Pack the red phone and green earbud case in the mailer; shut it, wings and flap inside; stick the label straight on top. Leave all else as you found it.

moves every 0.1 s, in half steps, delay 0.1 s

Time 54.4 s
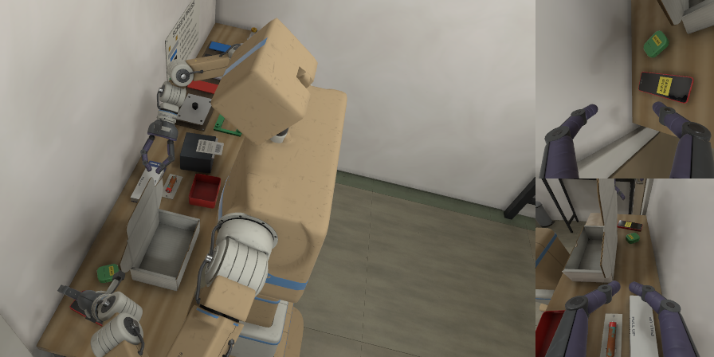C550 R445770479483564425402500522012t500485646i500514646e509710544 L417775371443571541576564495080t500549646i500452647e479714287

L509576523547418461500
L513576522547416461500
L513574522547416461500
L512564518542424466500e526556552
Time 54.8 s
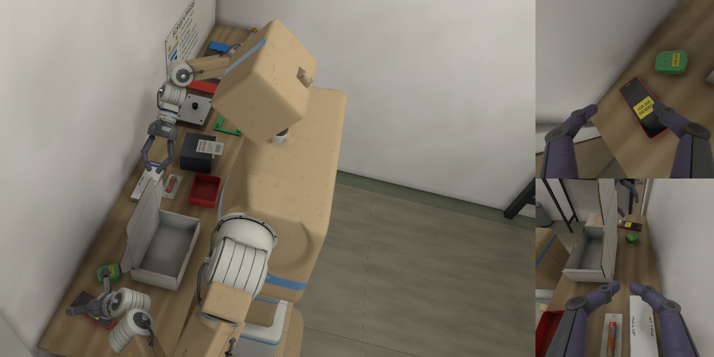C550 R445770479483564425402500522012t500485646i500514646e509710544 L419792376443576532575532559080t500549646i500452647e483730298

L511552514537436471500e522544544
L510538510526452480500e520532533
L507524505518468488500
L502508502507486496500
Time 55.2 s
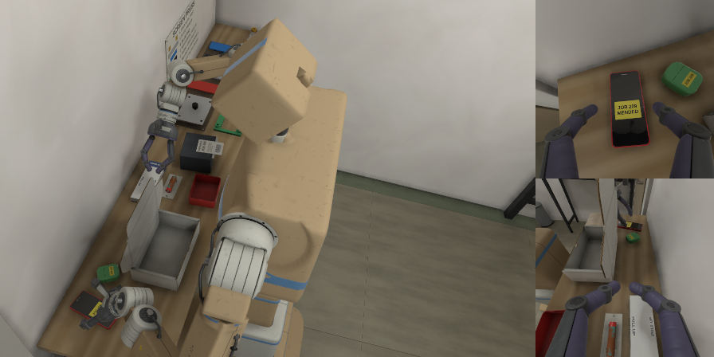C550 R445770479483564425402500522012t500485646i500514646e509710544 L421802379446580526547503588080t500549646i500452647e489740307

hold
L502496498500500500500
L502496498
hold
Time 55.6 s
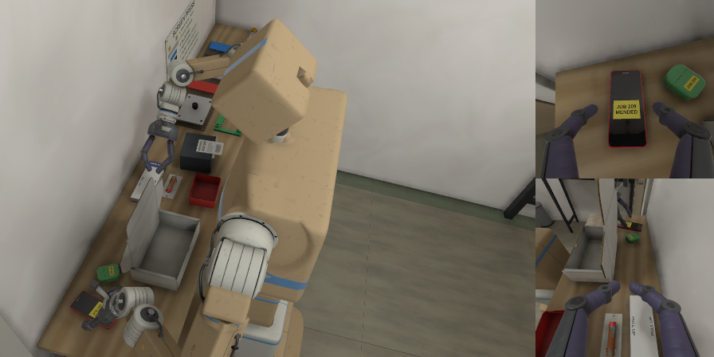C550 R445770479483564425402500522012t500485646i500514646e509710544 L421803379446580526543500590080t500549646i500452647e490741308

L502498500
hold
R502496498 L502496500
R503494497 L504496499
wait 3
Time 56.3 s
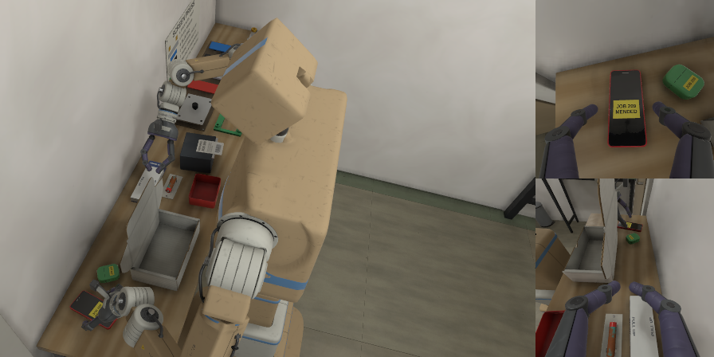C550 R445770479483564425402500522012t500485646i500514646e509710544 L421802379446580526543500590080t500549646i500452647e490741308

hold
L498500500
L497504503
L497506503
L497506503
